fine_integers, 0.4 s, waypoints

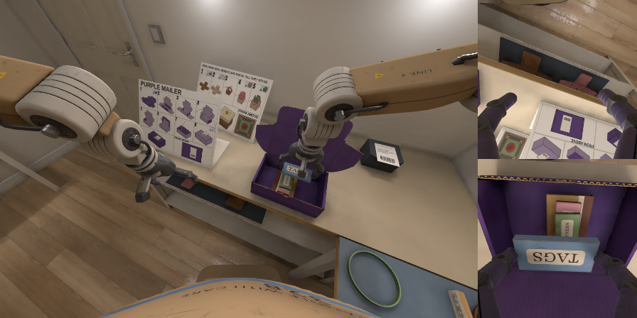R 431 -199 925, 18 -9 -98, 41 91 -1, 93, tips 0 -57 147, 0 53 147. L 366 193 957, 26 -8 -96, 0 100 -9, 103, tips 0 60 146, 0 -59 147. Base. Head 0 49. Camera 100 1 1365, 66 0 -75, 0 -100 0
43103,-19946,92505,6132,28755,-735,9318,0,-5703,14655,0,5275,14654,36596,19338,95669,-160,28784,-1254,10278,0,6016,14626,0,-5922,14652,0,0,0,0,8508

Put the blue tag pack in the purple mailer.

44027,-18826,86966,6249,28719,-721,7825,0,-3938,14686,0,2575,14463,36606,19318,95654,-153,28787,-1260,10287,0,6018,14624,0,-5929,14645,3,1,-1,5,8499
